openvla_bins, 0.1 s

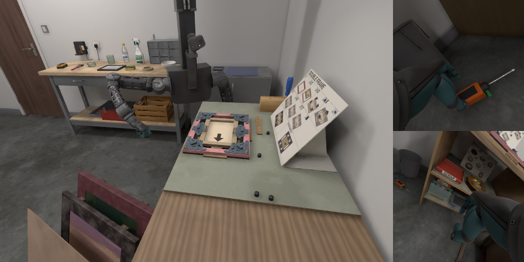R -345 47 1368, 5 86 52, 93 15 -34, 16, tips 17 25 107, 17 69 108, 7 43 74, -10 40 66. L 280 303 1995, 5 86 52, -86 -23 46, 63, tips 15 -10 125, 24 -89 126, 6 -88 125, -10 -40 65. Base. Camera 1392, -5 -85 -52

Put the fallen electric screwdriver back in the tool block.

128 128 128 128 128 128 42 128 128 128 128 128 128 128 128 128 128 128 128 129 134 132 128 128 128 185 128 128 128 128 128 128 128 129 128 128 128 128 128 128 128
